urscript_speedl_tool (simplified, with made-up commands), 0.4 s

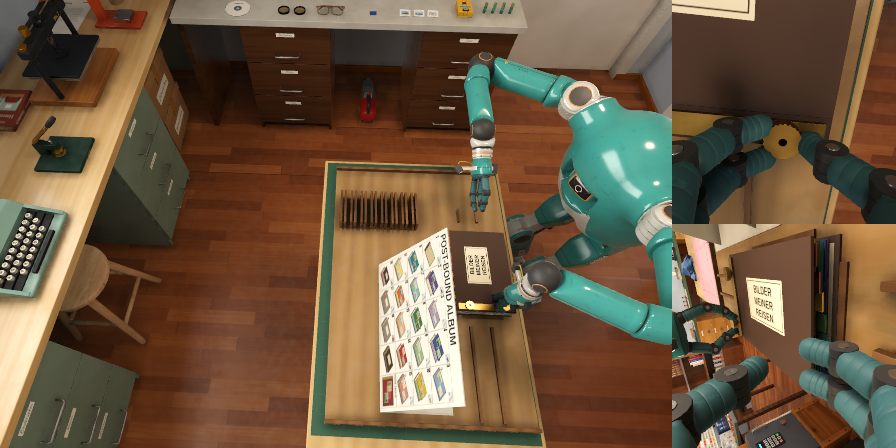R 449 1089 653, -2 51 -86, 3 86 51, 20, tips 0 -19 145, 12 18 147, -12 18 146. L 485 1130 348, 0 100 1, 100 0 0, 14, tips 0 17 146, 12 -15 146, -12 -12 145. Base. Camera 2002, 0 88 48, 100 0 0

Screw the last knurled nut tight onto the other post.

right: speedl(in_tool([0.000, 0.000, 0.000, 0.00, 0.00, 0.00]), a=5)
right: rq_move(215)
right: set_thumb([0.000, 0.000, 0.000])
right: set_index([0.000, 0.000, 0.000])
right: set_middle([0.000, 0.000, 0.000])
left: speedl(in_tool([0.000, 0.000, 0.000, 0.00, -0.01, 0.56]), a=5)
left: rq_move(219)
left: set_thumb([0.000, 0.037, 0.011])
left: set_index([0.000, -0.018, 0.004])
left: set_middle([0.000, -0.019, 0.006])
set_base([0.000, 0.000, 0.000])
